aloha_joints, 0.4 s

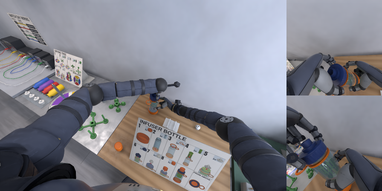R joints 61 10 -124 36 -128 -38 -69, 625 23 93, -15 91 -39, 99 16 0, 62, tips 15 7 124, 24 84 125, 6 84 126, -10 43 56, -22 42 51. L joints 68 13 -86 78 32 -83 89, 623 31 194, 0 -1 -100, -94 -34 0, 78, tips 15 0 124, 24 -93 126, 6 -93 126, -10 -40 66, -21 -39 59. Torso joints 843. Base. Camera 126 16 752, 65 13 -75, 20 -98 0
[1.187, 0.234, -1.493, 1.369, 0.560, -1.445, 1.558, 0.81, 0.015, 0.000, 0.124, 0.024, -0.093, 0.126, 0.006, -0.093, 0.126, -0.010, -0.040, 0.066, -0.021, -0.039, 0.059, 1.064, 0.176, -2.172, 0.632, -2.241, -0.663, -1.196, 0.65, 0.015, 0.007, 0.124, 0.024, 0.084, 0.125, 0.006, 0.084, 0.126, -0.010, 0.043, 0.056, -0.022, 0.042, 0.051, 0.843, 0.000, 0.000, 0.000]

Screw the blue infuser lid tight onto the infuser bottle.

[1.198, -0.064, -1.432, 0.910, 0.623, -1.805, 2.082, 0.81, 0.015, 0.001, 0.124, 0.024, -0.093, 0.126, 0.006, -0.093, 0.126, -0.010, -0.040, 0.066, -0.022, -0.040, 0.059, 1.062, 0.173, -2.172, 0.625, -2.242, -0.666, -1.195, 0.49, 0.018, 0.051, 0.114, 0.021, 0.061, 0.122, 0.006, 0.064, 0.121, -0.011, 0.043, 0.055, -0.021, 0.041, 0.051, 0.843, 0.000, 0.000, 0.000]
